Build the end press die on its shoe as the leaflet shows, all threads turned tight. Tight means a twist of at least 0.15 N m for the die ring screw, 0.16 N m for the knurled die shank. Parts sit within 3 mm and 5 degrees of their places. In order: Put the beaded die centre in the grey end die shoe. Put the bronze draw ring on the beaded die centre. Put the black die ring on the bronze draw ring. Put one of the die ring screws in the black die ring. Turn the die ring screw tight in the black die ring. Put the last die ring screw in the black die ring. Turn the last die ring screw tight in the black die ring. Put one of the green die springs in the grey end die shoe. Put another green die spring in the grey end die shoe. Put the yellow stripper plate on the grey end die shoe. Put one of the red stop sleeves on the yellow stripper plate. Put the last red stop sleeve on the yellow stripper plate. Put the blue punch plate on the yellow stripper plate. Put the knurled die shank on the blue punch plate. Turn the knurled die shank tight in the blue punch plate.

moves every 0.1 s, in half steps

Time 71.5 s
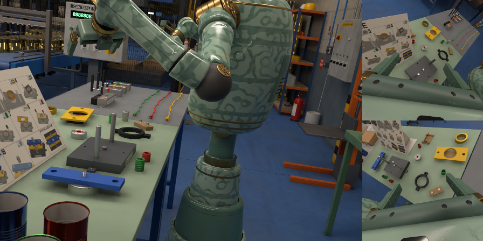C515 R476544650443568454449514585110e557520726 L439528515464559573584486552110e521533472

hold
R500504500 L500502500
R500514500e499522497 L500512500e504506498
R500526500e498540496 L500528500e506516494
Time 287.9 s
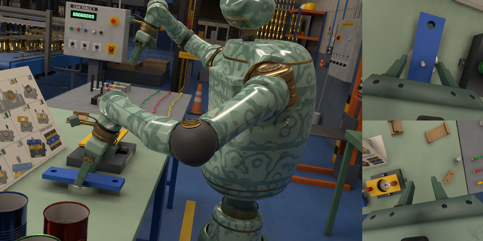C515 R457546614466594505513500599042e509520671 L446610485466594503510500599059e512558428

L500500500500500500460
L500500500500500500490
L500500500500500500490
L500500500500500500490
L500488500
L498468499
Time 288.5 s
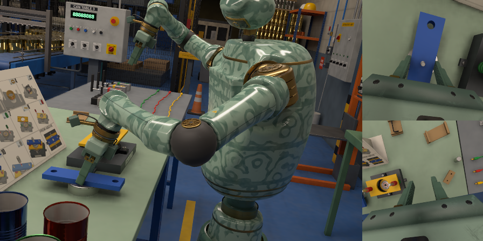C515 R457546614466594505513500599042e509520671 L446610485466594503510500599056e512558428

L491440507500510500500
L479412523502530504500
L473392537502546504500
L465394547502552504500
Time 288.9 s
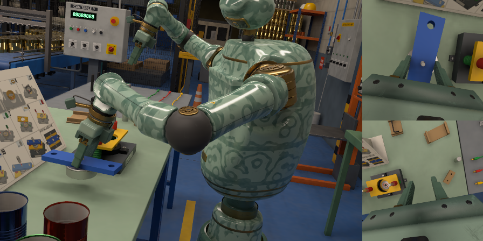C515 R457546614466594505513500599042e509520671 L443596488469595510530499595056e507551429

L461404558501554505500
L465414567500554504500
L473420577500554504500
L480426584502554504500e455470559
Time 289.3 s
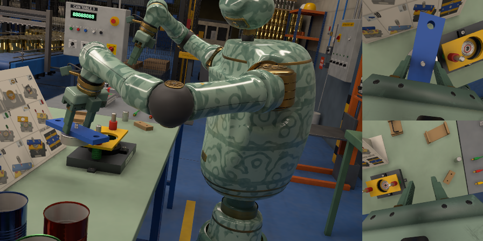C515 R457546614466594505513500599042e509520671 L435580502475594522566500575056e497541438

L491436590502556504500e459478564
L499444595501554503500e462470568
L512456598501554503500e467470567
L528468598502554501500e474476564
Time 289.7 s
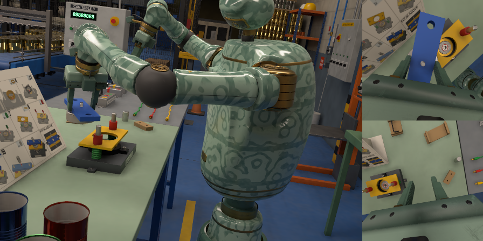C515 R457546614466594505513500599042e509520671 L434571523486594531591500541056e489536454

L541480595502554501500e481488559
L553494587502554501500e484496554
L556512573502550501500e490506541
L552528554502542501500e494516526
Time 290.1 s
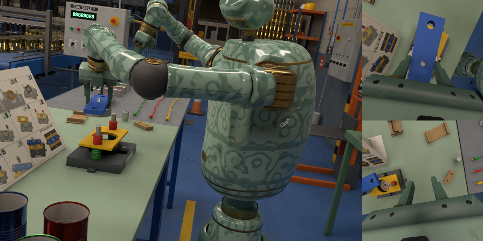C515 R457546614466594505513500599042e509520671 L444572542500594534600500502056e485535466

L539532532502528501500e499522513
L523526512e501518503
L511512502e502508497
L504500498501500498500e500500496
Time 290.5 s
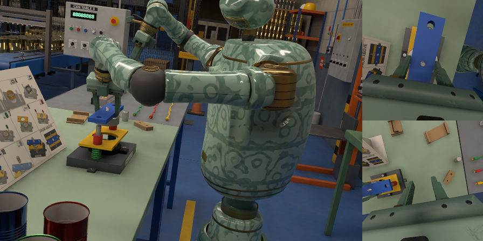C515 R457546614466594505513500599042e509520671 L449579547503594534599500490056e485540468

L504490498e499496497
Le501500498
Le502496497
L504488498502500501500
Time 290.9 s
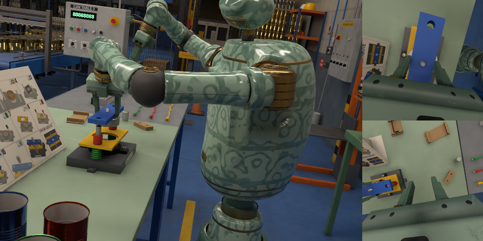C515 R457546614466594505513500599042e509519671 L449580547504594534599499489056e485540468

hold
hold
L502496497
L502504497499500502500
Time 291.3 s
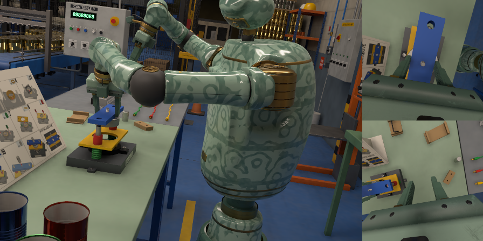C515 R457546614466594505513500599042e509520671 L449580546504594534599500489056e485540467

L502508497
L503506499
L503510499
L501518498502500501500
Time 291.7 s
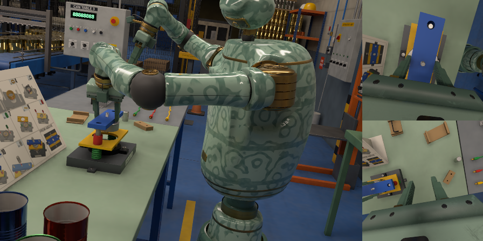C515 R457546614466594505513500599042e509520671 L449584546503594533599500489056e485542468

L502516497
L501512498
L503502499
hold
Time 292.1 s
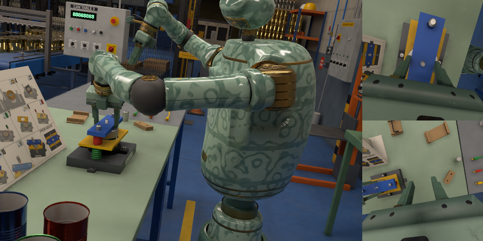C515 R457546614466594505513500599042e509520671 L449589546503594533599501489056e486545467

hold
hold
L503500499500500500514
hold
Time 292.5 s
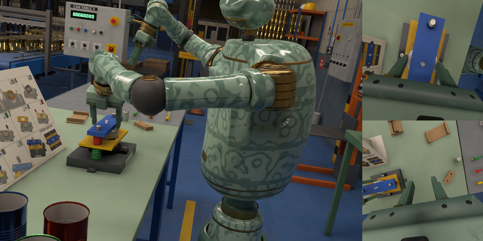C515 R457546614466594505513500599042e509520671 L449589546503594534599501489070e486545467

hold
hold
hold
hold
hold
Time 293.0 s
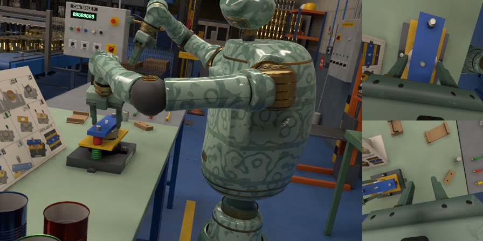C515 R457546614466594505513500599042e509520671 L449589546503594533599500489070e486545467

R498516520499504497506 L500482493
R494534541499508495500 L499462486500498500500
R493550563499514490500 L502446473500484500500
R493562578498518487500 L507440460500468500500
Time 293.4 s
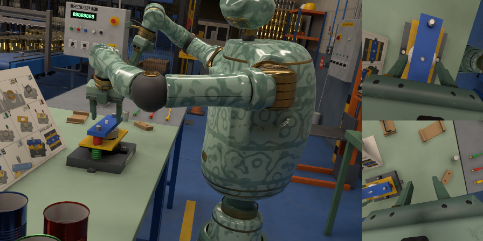C515 R456553622470595506519500598048e514524674 L449583543501594534600501494070e486541464

R492566584497520486500 L517442440500454500500
R492566588497522486500 L524446428500444500500
R492566588497522486500 L529454420498440499500
R492568588495520485500 L531458416499438497500
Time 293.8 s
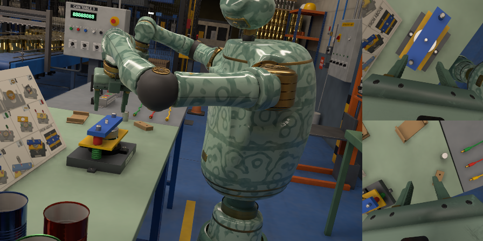C515 R454568640482598506534500594048e522531678 L453571529488594532594501533070e491537448

R490570587494520487500 L534462416499438497500
R489572584496522488500 L535464414501438498500
R490574580496522488500 L536464412500438500500
R491578574494520487500 L537466410498440499500
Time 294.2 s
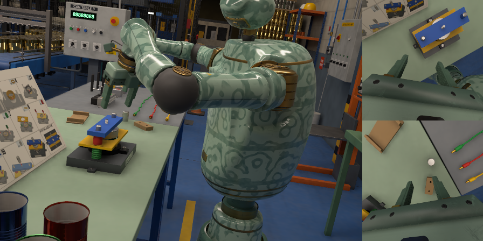C515 R452582657491600504546500589048e525533678 L460564513476594526574500568070e501534433

R493580559493518489500 L537466410499440497500
R494576541495516492500 L537466410499438497500
R497558521498510496500 L538466409499438497500
R499538509 L538468409498438499500e553484457
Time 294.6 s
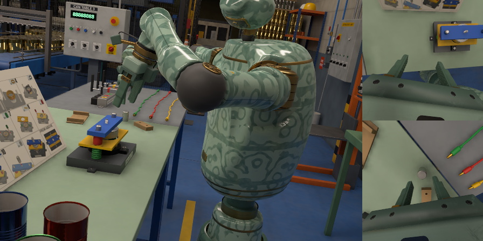C515 R451599668500600500558500582048e522534678 L469556491467594511531499595070e513529422

R502518501 L538466409498438499500
R500506500 L539466411499440497500
L536468419498448499500
L532472431498460499500
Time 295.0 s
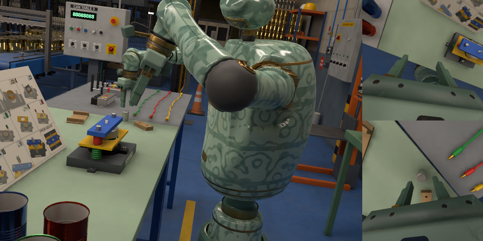C515 R451602669500600500558500582048e522535678 L477549473465594497489499599070e525525414

L524480449498476499500
L514486469
L506492485
hold
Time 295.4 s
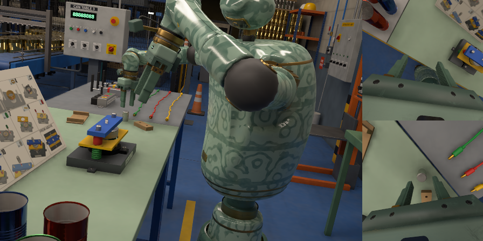C515 R451602669499600500558500582048e522535678 L480546465466594493478500598070e531524411

hold
hold
R499516497
R499532495
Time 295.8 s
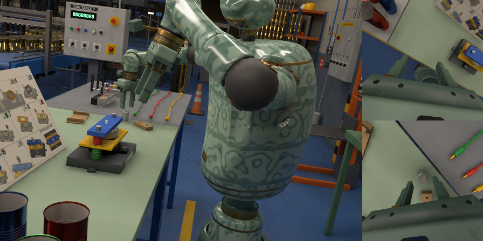C515 R451604668500600500558500582048e522535677 L480546465466594493478500598070e531523411

R498540496501500498500
R498538499
R500532500
R502524501
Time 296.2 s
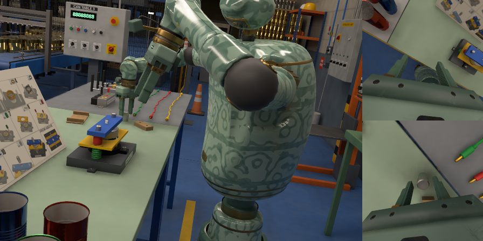C515 R450612668500600500558499582048e519536677 L480546465466594493478500598070e531523411

R502512501
hold
hold
R501500498500500500460
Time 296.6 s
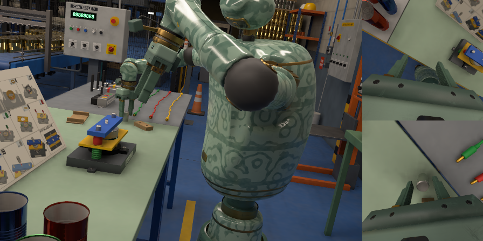C515 R450613668500600500558500582047e519536677 L480546465466594493478500598070e531523411

R500500500500500500460
R502500501500500500466
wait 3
R500496500
R501476498
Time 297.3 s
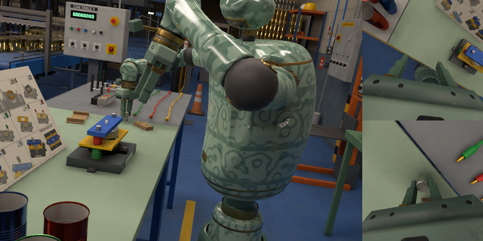C515 R450613668500600500558500582027e519536677 L480546465466594493478500598070e531524411

R501454491499498502500
R500442469499486502500
R501440444500474500500
R498444425501466498500
